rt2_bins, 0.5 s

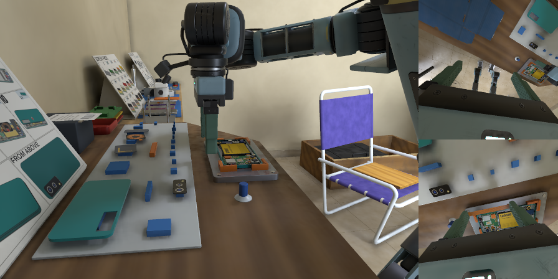R 480 -252 58, 0 0 -100, -25 -97 0, 90. L 500 73 284, 0 0 -100, 0 -100 0, 110. Base. Camera 669 261 226, -33 -90 -30, -94 35 -1

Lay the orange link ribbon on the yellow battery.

0 80 102 121 128 128 128 52 128 128 128 128 128 128 0 128 128 128
